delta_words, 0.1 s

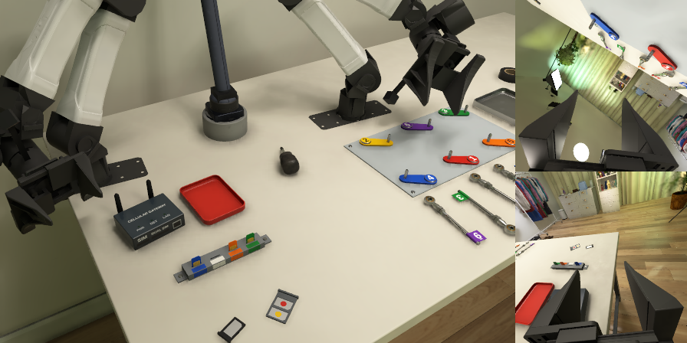R -261 428 485, 70 28 -65, -69 3 -72, 75. L 357 430 781, 8 20 -98, 92 36 15, 75. Camera 549, 0 60 80, 100 0 0

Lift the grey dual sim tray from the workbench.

R close 3
